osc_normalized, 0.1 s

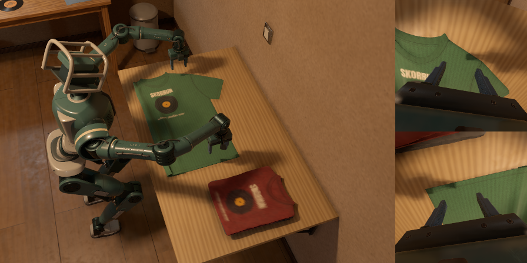R 588 -304 870, -1 0 -100, -100 -1 1, 71. L 588 309 868, -1 1 -100, 100 0 -1, 69. Base. Camera 95 -1263 2387, 23 57 -79, 94 -33 3

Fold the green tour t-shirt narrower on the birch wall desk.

[-0.005, 0.003, -0.025, 0.000, 0.000, 0.000, -0.28, 0.001, 0.001, -0.026, 0.000, 0.000, 0.000, -0.25, 0.000, 0.000, 0.000]
